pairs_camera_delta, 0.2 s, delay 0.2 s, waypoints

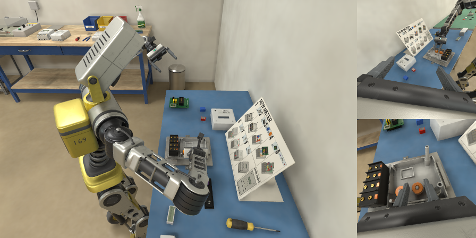R 82 159 1083, 1 1 100, 100 1 -1, 38. L -65 -319 1221, 65 70 -29, -75 65 -12, 110. Base. Camera 1737, 0 -77 -64

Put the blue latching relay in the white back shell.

R: position x=-1 y=-75 z=-62 rotation rx=+0.0 ry=+0.4 rz=+0.3 grip=+1 | L: position x=+1 y=+0 z=-1 | base forward=+0 left=+0 turn_left=+0.0
